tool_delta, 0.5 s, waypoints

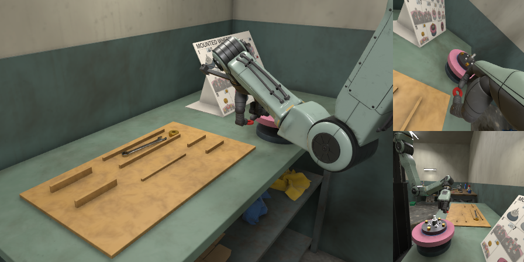R 159 400 951, 1 100 2, 71 -3 70, 11, tips 22 34 129, 24 76 131, 8 53 78, -13 51 69. Base. Camera 493, 0 41 91, 100 0 0

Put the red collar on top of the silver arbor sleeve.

R499608447500499500489t500503499i500496498m500500500r500500500 B500500500
